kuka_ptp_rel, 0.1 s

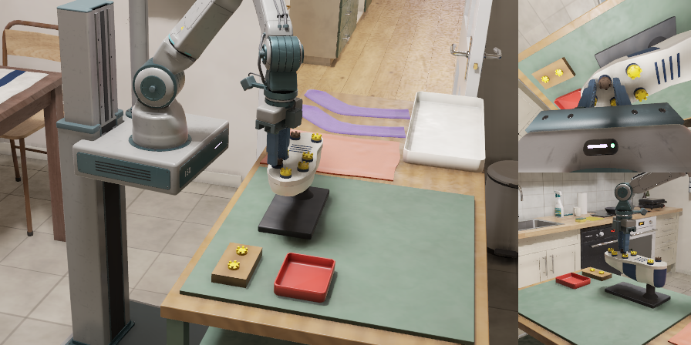R joints -12 33 -61 101 32 65 -46, 473 -263 1066, 0 0 -100, 23 97 0, 30. Torso joints 547. Base. Camera 940 -1707 1712, -30 86 -41, 94 35 4

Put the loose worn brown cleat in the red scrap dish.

PTP_REL {A1 -1.20, A2 1.63, A3 -2.53, A4 -0.01, A5 2.01, A6 1.07, A7 10.36}
